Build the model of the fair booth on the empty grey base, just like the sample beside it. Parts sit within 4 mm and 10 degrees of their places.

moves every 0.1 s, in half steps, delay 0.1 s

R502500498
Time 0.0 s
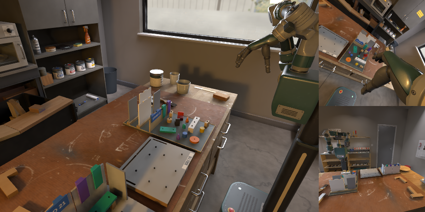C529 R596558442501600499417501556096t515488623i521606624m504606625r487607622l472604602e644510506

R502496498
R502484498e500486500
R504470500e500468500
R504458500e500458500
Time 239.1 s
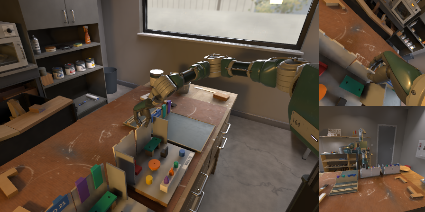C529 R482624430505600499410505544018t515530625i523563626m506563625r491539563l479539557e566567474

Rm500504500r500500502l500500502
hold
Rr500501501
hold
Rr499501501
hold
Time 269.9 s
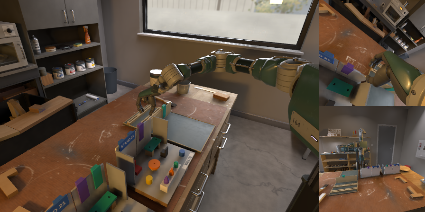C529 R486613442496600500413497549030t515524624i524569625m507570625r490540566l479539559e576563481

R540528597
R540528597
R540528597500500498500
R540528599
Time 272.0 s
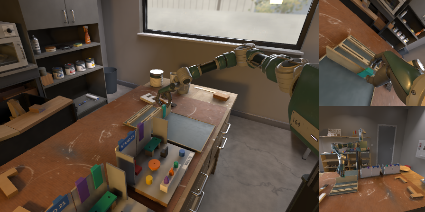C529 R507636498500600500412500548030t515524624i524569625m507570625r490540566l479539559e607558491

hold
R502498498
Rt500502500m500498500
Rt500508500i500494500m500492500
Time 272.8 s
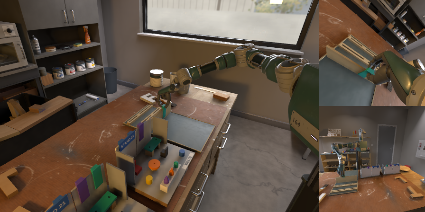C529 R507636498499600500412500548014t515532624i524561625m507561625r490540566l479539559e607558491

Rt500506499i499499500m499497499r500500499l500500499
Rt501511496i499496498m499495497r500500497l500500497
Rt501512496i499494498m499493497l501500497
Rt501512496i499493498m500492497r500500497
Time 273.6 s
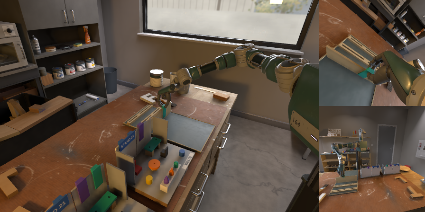C529 R507636498499600500412500548011t515534624i523560625m506559625r490540561l479540555e607558491

R504482496
R503464492r500501498l500501498
R506444473498500502500
R506430453496498502500
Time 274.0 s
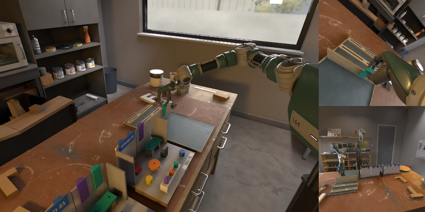C529 R508630496499600499412499548011t515534624i523560625m506559625r490541558l478541552e609556491

R507424439494498500500r500501499l500501499
R510426429494498500500
R510426427494498500500
R510426427494498500500r499501499
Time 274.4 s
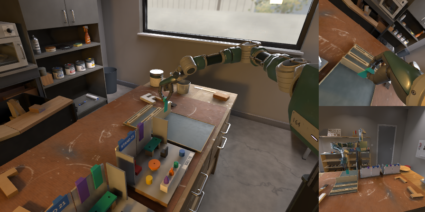C529 R509616484498600496412500547011t515534624i523560625m506559625r490541557l478542551e612554491

R508428425494498500500
R504432423492498501500
R494440418492498501500
R483448413492498503500
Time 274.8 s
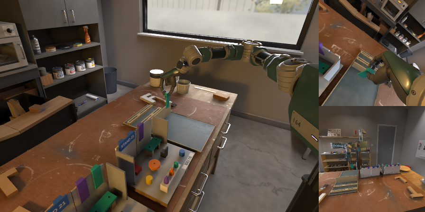C529 R510599466497599490411502546011t515534624i523560625m506559625r490542556l478542551e610554491

R471462410494498502500
R459478411494498500500
R451494412494498500500e419504484
R445510418494498502500e420498478
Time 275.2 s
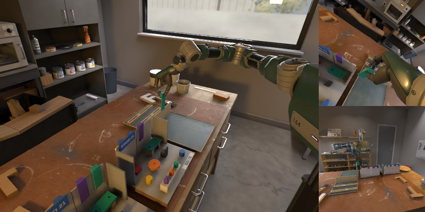C529 R501595447497599485411504544011t515534624i523560625m506559625r490542556l478542551e594557488

R447532432494498502500
R454558445494498500500
R463574469
R475576488498500502500
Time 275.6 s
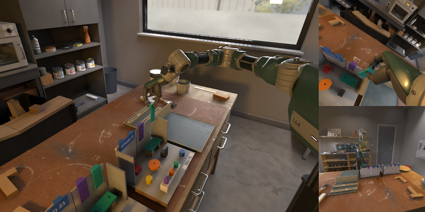C529 R490605435496598482410505543011t515534624i523560625m506559625r490542556l478542551e581561484

R486560499
R494540502
R498518500
hold
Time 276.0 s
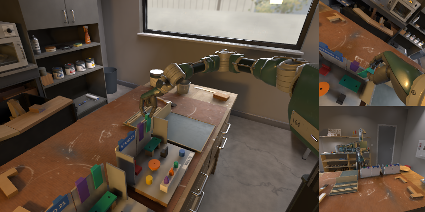C529 R487615436496598481410504544011t515534624i523560625m506559625r490542556l478542551e580564483

hold
hold
Rt500512496i500495498r500501499
hold
hold
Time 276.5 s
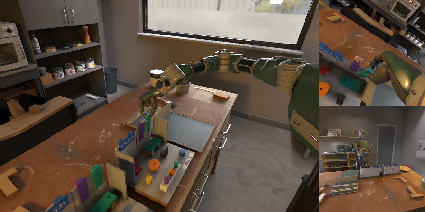C529 R487615436495598481410504543011t515534624i524560625m506559625r490543556l478542551e580564483

R502500498
R498502500502502500500
R494504502
R494506502502502502500
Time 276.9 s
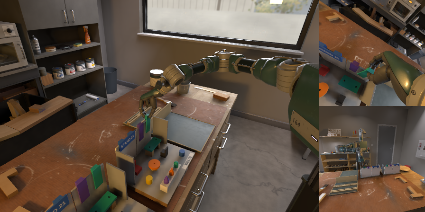C529 R486616436495598482410504544011t515534624i524560625m507559625r490543556l478542551e579564482

R498508500
R502508498
R502508500
R504506502
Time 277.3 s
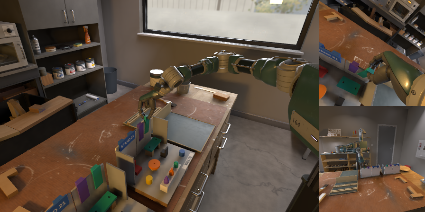C529 R486618437494598483411503545011t515534624i524560625m507559625r490543556l478542551e579565482

R506502504
R506500504502500498500
R504500502506500498500
R502502496514500497500
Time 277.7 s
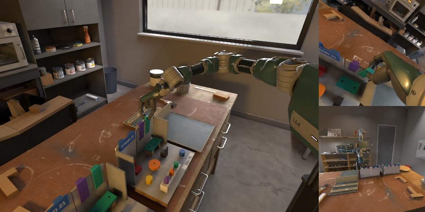C529 R486618438495599484411503545011t515534624i524560625m507559625r490543556l478542551e579565482

R501504490520500494500
R501504488522498494500
R501504490520498496500
R503500492512500499500
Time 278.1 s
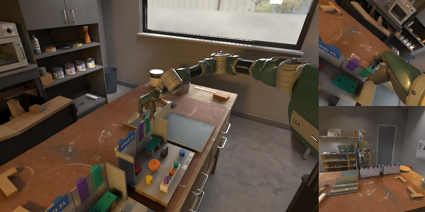C529 R486620437499600499410500544011t515534624i524560625m507559625r490543556l478542551e574566479

R504498496
R502498498502500500500
hold
hold
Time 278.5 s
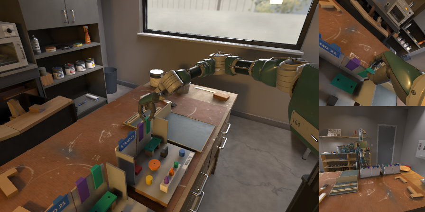C529 R486620437500600501410499545011t515534624i524560625m507559625r490543556l478542551e573566479

Rt500508497i499499499m500496498
Rt498495500i500503500m500503500
Rt498494500
Rt498493500i500503500m500503500
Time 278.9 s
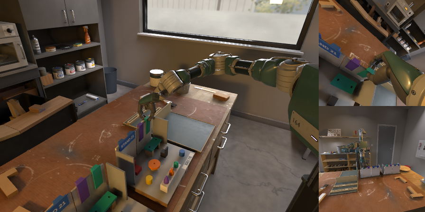C529 R486620437500600501410499545015t514532623i524562624m507561625r490543556l478542551e573566479

Rt499497500i500504500
Rt500501500i499502500m499500500
Rt500503501i498501501
Ri498499500m499499500
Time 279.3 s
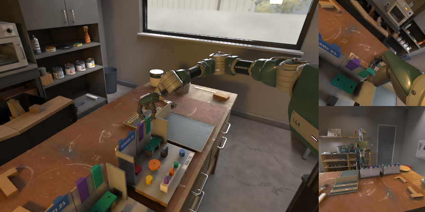C529 R486619437500600501410499545020t513529624i523565625m506563625r490543556l478542551e573566479

Ri498499500m499500500
Rt500501500m499500500
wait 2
Rt502494500i503505500m502507500r500497510l501497508
Rt502488500i503511500m502513500
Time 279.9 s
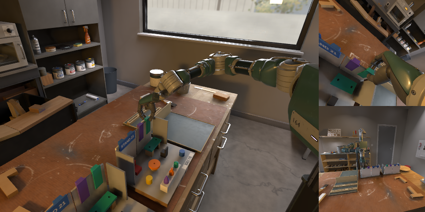C529 R486620437500600501410499545018t513530624i521565625m505563625r490543556l478541551e573566479

Rt501485500i502514500m501516500
Rr500500502
Rt500494500m500505500r500501501
hold
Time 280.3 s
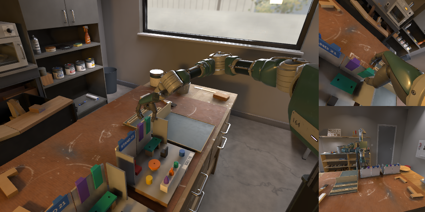C529 R486620437500600501410499545048t515516624i524579625m506579625r490540565l479539559e573566479

hold
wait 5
R504490498
R502474498
R508454497
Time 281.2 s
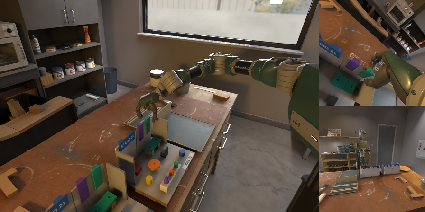C529 R486618437500600501410499545050t515514624i524579625m506579625r490541566l479539559e573565479

R522436494e511476509
R543432491e523472516
R567440487e536472523
R581452486
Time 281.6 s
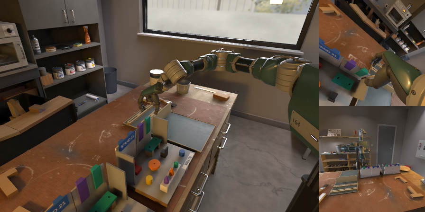C529 R491607436499600501410499544050t515514624i524579625m506579625r490541566l479539559e575561481

R581460486
R565466487498500500500
R547478488
R527488492
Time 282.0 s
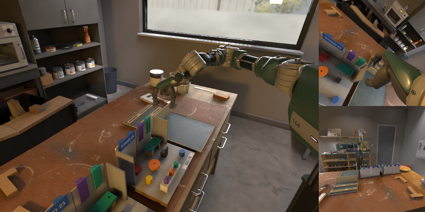C529 R508598433498600501410498545050t515514624i524579625m506579625r490541566l479539559e584558485

R512496495
hold
hold
hold
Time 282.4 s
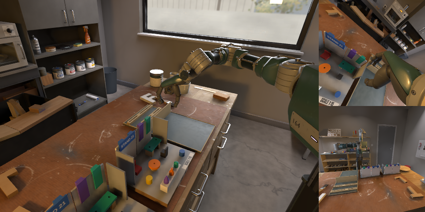C529 R510597433499600500410499544050t515514624i524579625m506579625r490541566l479539559e585557485

hold
hold
hold
hold
